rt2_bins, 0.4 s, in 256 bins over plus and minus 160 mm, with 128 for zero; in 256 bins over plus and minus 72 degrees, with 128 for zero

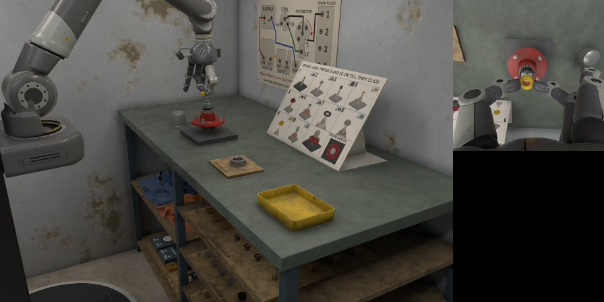R 644 132 170, 0 0 -100, 7 100 0, 20, tips 0 -26 159, 30 107 171, 0 17 160, -30 107 171. Base. Camera -48 -1168 484, 48 80 -35, 85 -52 -1

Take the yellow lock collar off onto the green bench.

0 74 143 100 128 128 128 248 128 128 128 128 128 128 128 128 128 128 128 128 128 128 128
